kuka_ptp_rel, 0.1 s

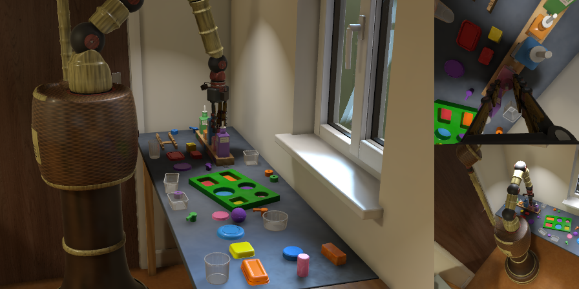R joints -7 49 5 108 -1 18 67, 569 64 912, 0 -1 -100, 86 50 -1, 31. Torso joints 394. Camera -247 -2188 1633, 32 89 -32, 94 -34 0

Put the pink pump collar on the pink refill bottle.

PTP_REL {A1 0.03, A2 -0.17, A3 0.34, A4 -0.19, A5 0.14, A6 0.04, A7 11.95}
GRIP(25.3)
